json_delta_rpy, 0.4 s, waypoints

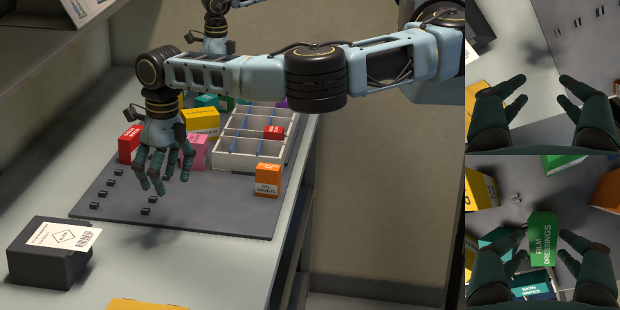R 541 -378 81, 0 0 -100, -36 -93 0, 50, tips 19 -33 131, 19 33 131, -19 33 131, -19 -33 131. L 559 259 135, 0 0 -100, -51 -86 0, 49, tips 19 32 131, 19 -32 131, -19 -32 131, -19 32 131. Base. Camera 310 1493 810, 9 -89 -45, -99 -10 0

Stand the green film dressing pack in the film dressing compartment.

{"right": {"position": {"x": -0.1, "y": -0.4, "z": -2.6}, "rotation": {"roll": 0.0, "pitch": -0.1, "yaw": 0.0}, "grip": 0.39, "thumb": {"thumb_x": 0.0, "thumb_y": 5.0, "thumb_z": 0.0}, "index": {"index_x": 0.0, "index_y": -5.0, "index_z": 0.0}, "middle": {"middle_x": 0.0, "middle_y": -5.0, "middle_z": 0.0}, "ring": {"ring_x": 0.0, "ring_y": 5.0, "ring_z": 0.0}}, "left": {"position": {"x": 0.0, "y": 0.2, "z": 0.0}, "thumb": {"thumb_x": 0.0, "thumb_y": -0.2, "thumb_z": 0.0}, "index": {"index_x": 0.0, "index_y": -0.4, "index_z": 0.0}, "middle": {"middle_x": 0.0, "middle_y": -0.1, "middle_z": 0.0}, "ring": {"ring_x": 0.0, "ring_y": 0.2, "ring_z": 0.1}}}
